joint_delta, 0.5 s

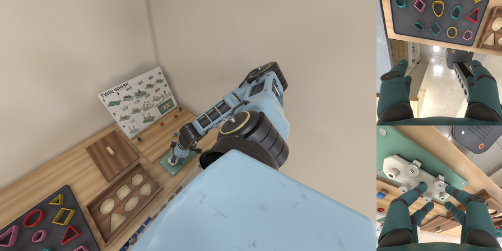R joints 38 89 -86 136 -142 45 129, 308 -282 75, 28 13 -95, -45 89 -1, 32, tips 22 -29 132, 19 19 131, -19 19 131, -19 -18 131. L joints -46 80 55 132 91 -101 125, 326 361 290, 0 0 -100, 0 -100 0, 112, tips 19 66 131, 19 -66 131, -19 -66 131, -19 66 131. Torso joints 872. Base. Head -56 51. Camera 93 -66 687, 35 -53 -77, -83 -56 0

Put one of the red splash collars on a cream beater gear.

R509519513522526509490491t497509499i500501499m500500500r500500500 L499500499500499502500500 B500500501
